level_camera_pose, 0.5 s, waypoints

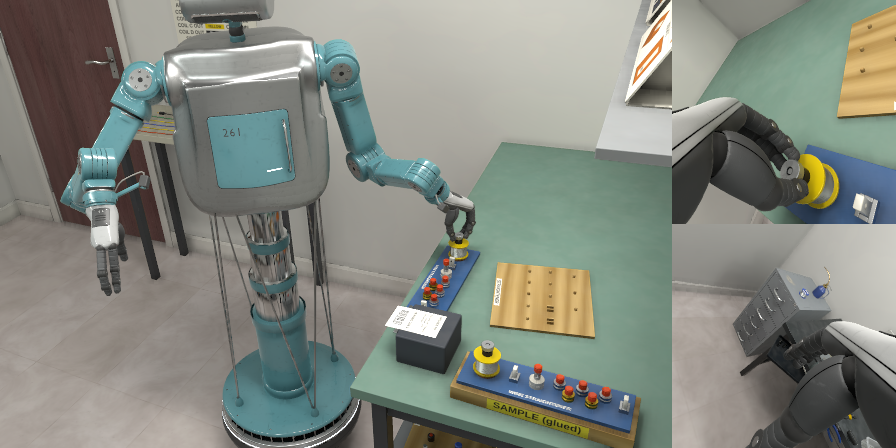R -494 698 1086, 0 100 0, 11 0 -99, 96, tips 15 -12 123, 21 106 124, 4 106 125. L 259 876 1442, 0 100 1, -87 0 -49, 19, tips 15 -28 125, 24 -62 126, 6 -62 126. Base. Camera 1778, -4 49 87, 100 7 0
R377674521500600500511500401096t500500500i500500500m500500500 L565719611500600501413500451019t500500500i500500500m500500500 B500500500

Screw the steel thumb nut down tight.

R377674522 L565719611500600500404500528002t501481495i499507497m500506497 B500499500
